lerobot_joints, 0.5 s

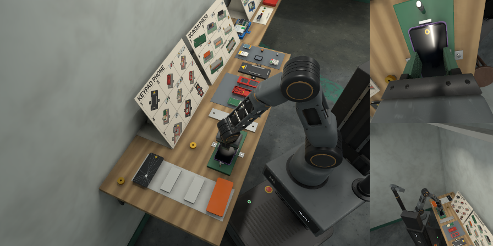R joints 47 23 133 -39 33 -47, 225 -273 37, -28 -19 -94, -56 83 0, 50. Torso joints 513. Base. Camera 701 209 1035, -29 -54 -79, -86 50 -2
{"j1.pos": 47.4, "j2.pos": 23.1, "j3.pos": 133.4, "j4.pos": -38.5, "j5.pos": 32.7, "j6.pos": -47.0, "grip.pos": 53, "t1.pos": 513.0, "forward.pos": 0.0, "left.pos": 0.0, "turn_left.pos": 0.0}

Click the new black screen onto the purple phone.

{"j1.pos": 46.2, "j2.pos": 16.6, "j3.pos": 136.0, "j4.pos": -32.8, "j5.pos": 31.1, "j6.pos": -40.2, "grip.pos": 82, "t1.pos": 512.1, "forward.pos": 0.2, "left.pos": 0.0, "turn_left.pos": 0.0}
